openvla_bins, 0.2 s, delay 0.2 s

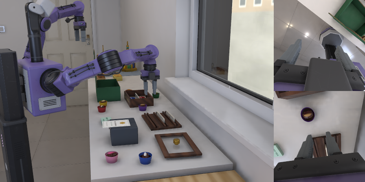R 72 6 1520, 2 97 26, 98 -8 20, 36. L -388 -354 1938, 2 97 25, 56 20 -80, 94. Base. Camera 509, -2 -97 -25

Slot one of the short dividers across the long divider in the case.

137 145 102 128 128 128 97 128 128 128 128 128 128 255 128 128 128
